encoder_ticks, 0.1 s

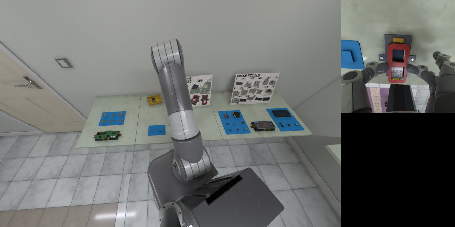R joints 7 42 -20 133 60 17 25, 389 -160 53, 0 0 -100, -42 -91 0, 39, tips 0 -33 158, 30 94 176, 0 29 161, -30 94 176. Torso joints 857. Base. Head -28 55. Camera 4 122 916, 51 -27 -82, -47 -88 0
2125,2525,1820,3564,2731,2242,2331,39,0,-33,158,30,94,176,0,29,161,-30,94,176,857,0,0,2048,1729,2673

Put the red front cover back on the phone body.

2137,2529,1832,3562,2743,2233,2321,24,0,-27,156,30,94,176,0,20,157,-30,95,176,857,0,0,2048,1729,2673
